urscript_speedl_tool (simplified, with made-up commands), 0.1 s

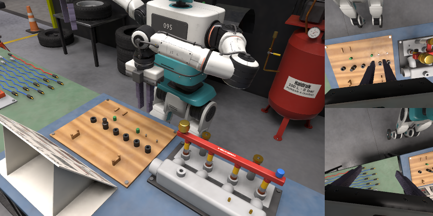R -442 343 1142, 0 100 0, 54 0 -84, 128. L -46 494 673, 1 100 0, 82 -1 -57, 29. Base. Camera 651, 2 60 80, 100 -4 0

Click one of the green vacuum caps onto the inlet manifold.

right: speedl(in_tool([0.000, 0.000, 0.000, 0.00, 0.00, 0.00]), a=5)
right: rq_move(0)
left: speedl(in_tool([0.000, -0.098, 0.156, 0.00, 0.00, 0.00]), a=5)
left: rq_move(197)
set_base([0.000, 0.000, 0.00])
